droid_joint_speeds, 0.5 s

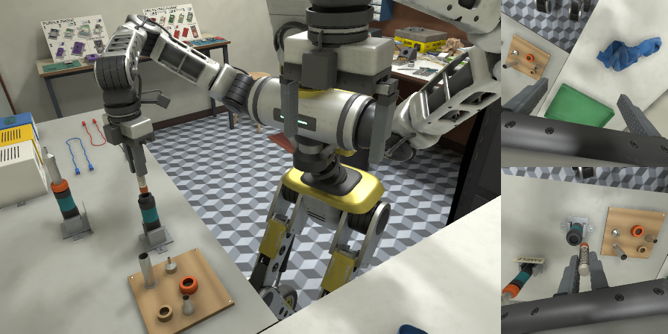R joints 139 41 -124 103 -56 84 -131, 413 -197 224, 0 1 -100, 0 100 1, 16. L joints -24 143 56 80 -43 111 -144, 380 244 408, 0 0 -100, 0 100 0, 110. Torso joints 325. Base. Camera 745 444 614, -63 -59 -51, -66 75 -5

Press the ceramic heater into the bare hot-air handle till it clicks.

[0.03, 0.15, -0.03, 0.13, -0.07, 0.01, 0.00, 1.00, 0.00, 0.00, 0.00, 0.00, 0.00, 0.00, 0.00, 0.00, 0.001, 0.000, 0.000, 0.000]
